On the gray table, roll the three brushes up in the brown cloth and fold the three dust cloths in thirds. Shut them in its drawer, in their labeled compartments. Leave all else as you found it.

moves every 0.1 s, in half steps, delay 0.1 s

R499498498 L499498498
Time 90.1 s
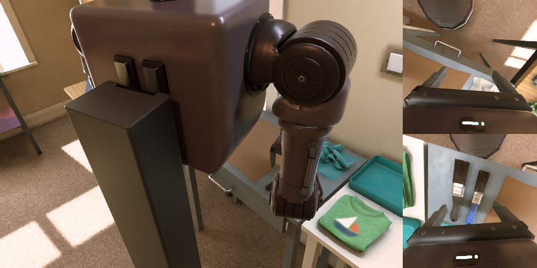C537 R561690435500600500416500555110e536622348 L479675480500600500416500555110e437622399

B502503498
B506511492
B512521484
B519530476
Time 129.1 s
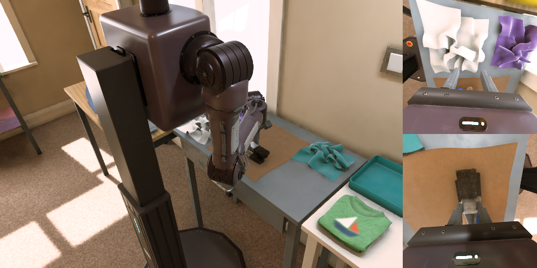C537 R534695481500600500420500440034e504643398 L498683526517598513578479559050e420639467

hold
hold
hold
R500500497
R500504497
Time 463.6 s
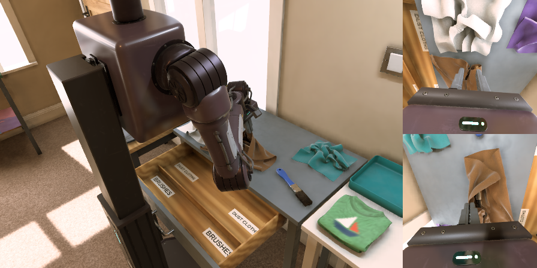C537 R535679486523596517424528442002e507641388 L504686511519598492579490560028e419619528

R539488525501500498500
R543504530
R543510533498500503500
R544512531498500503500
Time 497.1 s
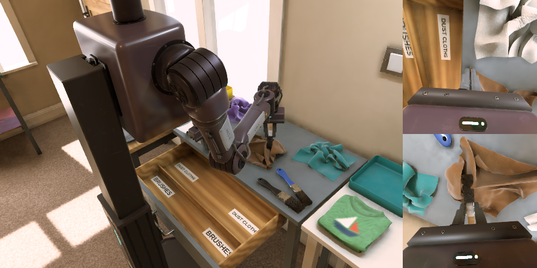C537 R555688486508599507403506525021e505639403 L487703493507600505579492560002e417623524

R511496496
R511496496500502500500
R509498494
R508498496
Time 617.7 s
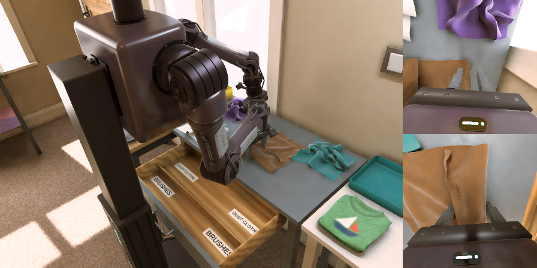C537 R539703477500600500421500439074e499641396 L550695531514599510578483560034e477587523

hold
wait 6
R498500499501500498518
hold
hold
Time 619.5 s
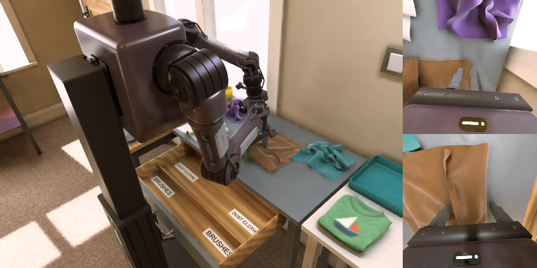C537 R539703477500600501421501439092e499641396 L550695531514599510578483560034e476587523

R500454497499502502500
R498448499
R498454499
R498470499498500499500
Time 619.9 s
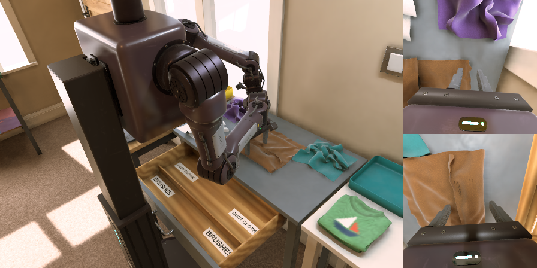C537 R539694477500600501420500440092e496641397 L550695531514599510578483560034e476587523

hold
hold
hold
R527496501502500497496
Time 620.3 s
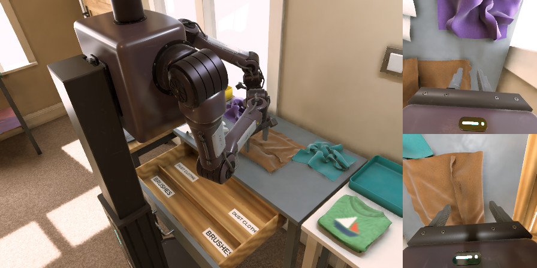C537 R539692477500600500420500440092e496641398 L550695531513599510578483560034e477587523

R553492503504500495500
R565488504505500494500
R565490504505500494500
R566490503505500494496
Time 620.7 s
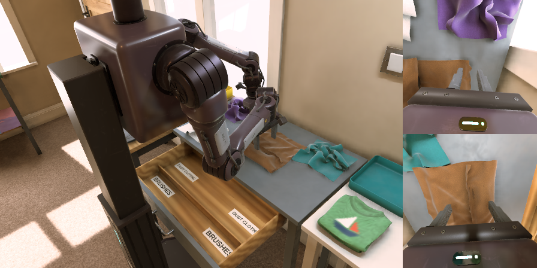C537 R550690478504600502420504440088e500641400 L550695531514599510578483560034e477587523

R566492503505500494500
R568500504506500492496
R572510505505500494500
R575514504505500494496
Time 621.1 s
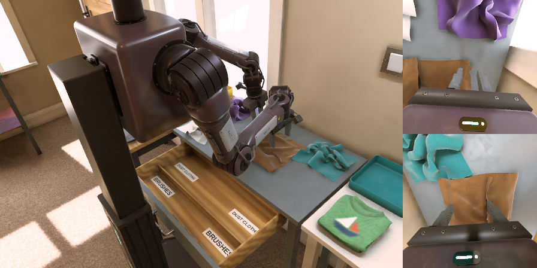C537 R567691479509599506421510440080e510638403 L550695531514599510578483560034e476587523

R575514504505500494500
R573514503506500492496
R568512504506500492500
R542506502504500495496e525484514
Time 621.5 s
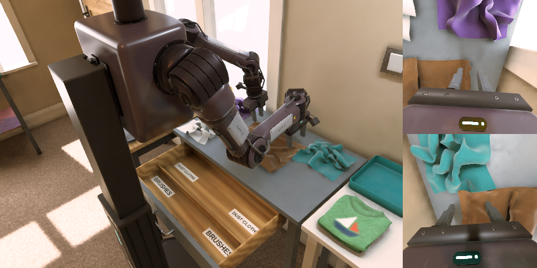C537 R582694480513599509421516440072e518635404 L550695531513599510578483560034e476587523

hold
R494498501500500500496
hold
R497498498500500500496
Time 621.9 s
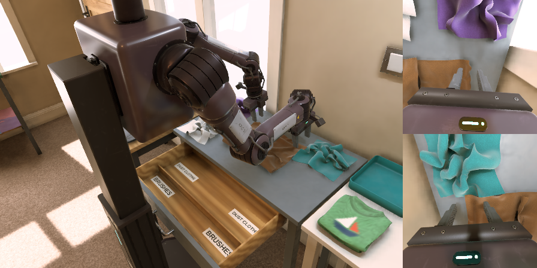C537 R586694481514599510421517441064e521633406 L550695531514599510578483560034e476587523

hold
R498498499500500500496
hold
R498498499501500498496
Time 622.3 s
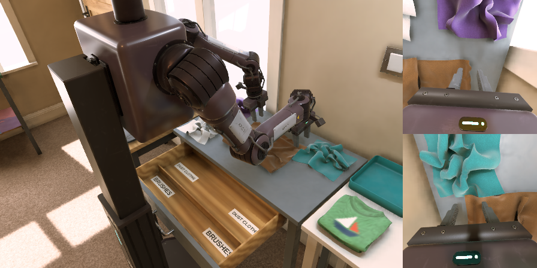C537 R586694481513599510421517441056e521633406 L550695531513599510578483560034e476587523

hold
R497498498500500500496
hold
R498498499500500500496
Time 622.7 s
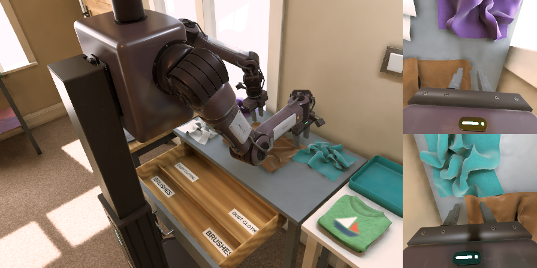C537 R586694480514599510421517441048e520633405 L550695531513599510578483560034e476587523

hold
R498498499500500500496
hold
R498498499500500500496
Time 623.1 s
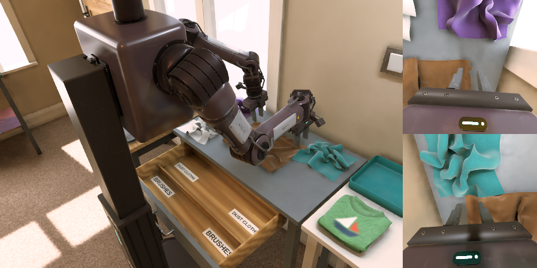C537 R586694480514599510421517441040e520633406 L550695531513599510578483560034e476587523

hold
R495498496 L494498498
R479496484499500502500 L477496485498500503500
R460494470496500505500 L457492470496500505500
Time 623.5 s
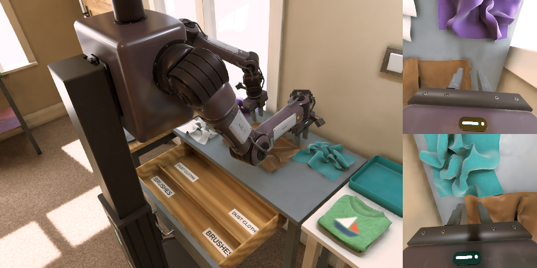C537 R584694479513599510421516441036e519634404 L548695530512599510579484560034e475586524

R451492462495500506500 L446490462495500506500e479486524
R451492462494500508503 L444490462494500508500e479486521
R452494464494500508500 L445492463494500508500e481490518
R452494464494500508500 L447492464494500508500
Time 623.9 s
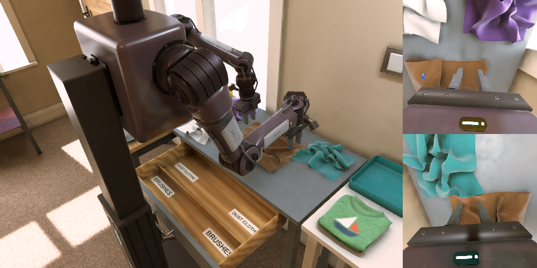C537 R575693472509599506421511440036e513638401 L538693523508599506579490560034e471584529

R451494462494500508500 L445492463494500508500
R454496462495500506503 L446494462494500508500
R457510464495500506496 L453512466495500506500
R463526472494500508500 L463534472495500506500
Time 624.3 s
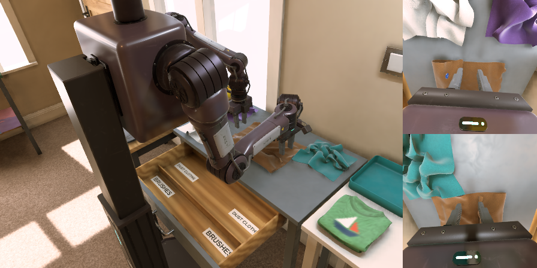C537 R564693463503600502420504440039e502641396 L525693514502600502579497561034e465583534

R478544483 L479548484496500505500
R492552494 L492552494
R500538497 L498534499
L500510497
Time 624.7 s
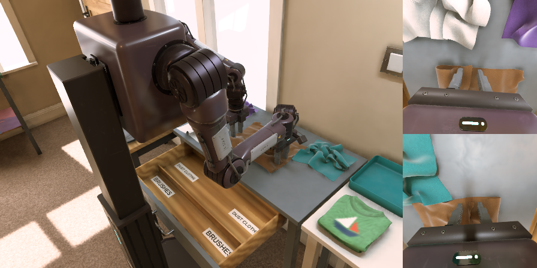C537 R561702462500600500420500440035e502641394 L523703512500600500580500561034e466588532

L498498499500500500500
R497498498500500500503
hold
hold
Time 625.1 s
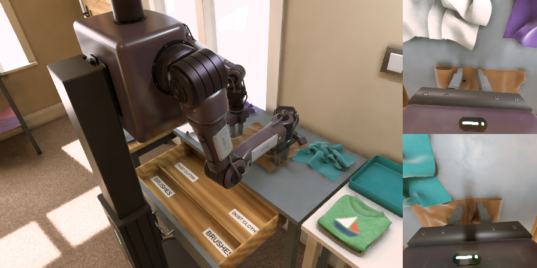C537 R561703461500600500420500440035e502641394 L523703512500600500580500561034e466589531

hold
R498498499500500500496
L498498499500500500496
hold
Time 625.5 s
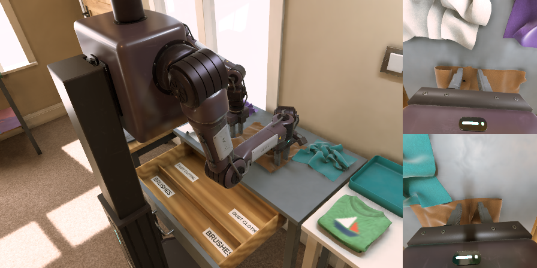C537 R561703461500600500420500440037e502641394 L523703512500600500580500561034e466589531

R498498499500500500496
hold
R498498499500500500496 L498498499500500500496
hold
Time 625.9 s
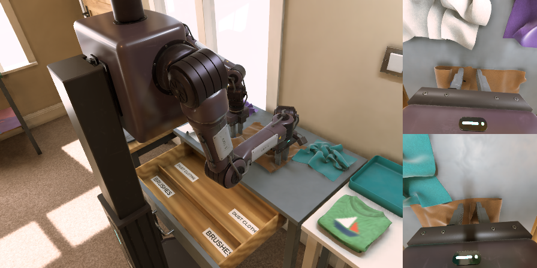C537 R561702461500600500420500440026e502641394 L523703512500600500580500561026e466589531

R498498499500500500496 L498498499500500500496
hold
R498500499500500500496 L498500499501500498496
hold
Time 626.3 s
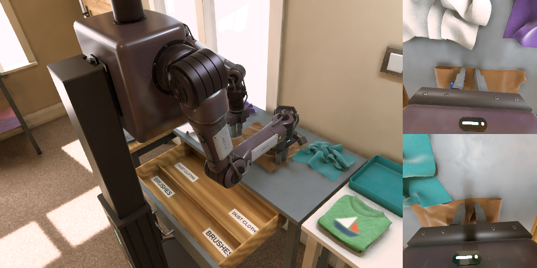C537 R561702461500600500420500440018e502641394 L523703512500600500580500561018e466589531

R498498499501500498496 L497498498500500500496
hold
R500498497500500500496 L498498499500500500496
hold
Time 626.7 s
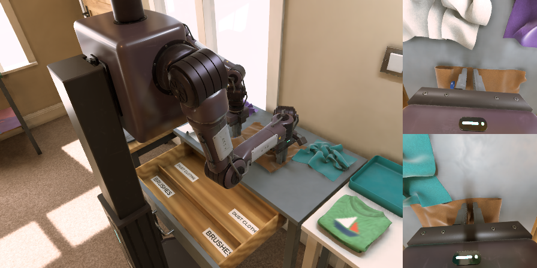C537 R561702461501600500420501440010e502641394 L523703512500600500580500561010e466589531

R498498499500500500497 L498500499500500500497
hold
L498498499500500500497
R498500499
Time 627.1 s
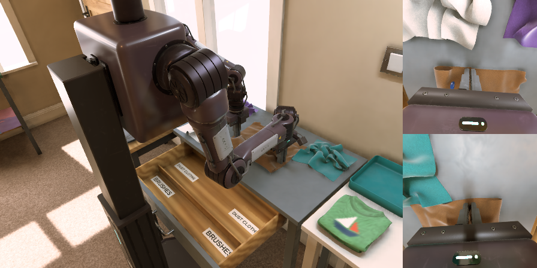C537 R561702461500600500420500440007e502641394 L523703512500600500580500561001e466589531

R498500499500500500497
hold
hold
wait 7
R497486498 L497486498
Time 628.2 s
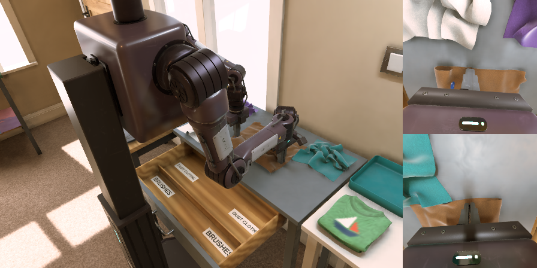C537 R561703461500600500420500440002e502641394 L523703512500600500580500561000e466589531

R495476496 L495474496
R495472496500498500500 L495468496e500478507
R495472496 L494470495500502500500
R492470494 L490470493501502498500
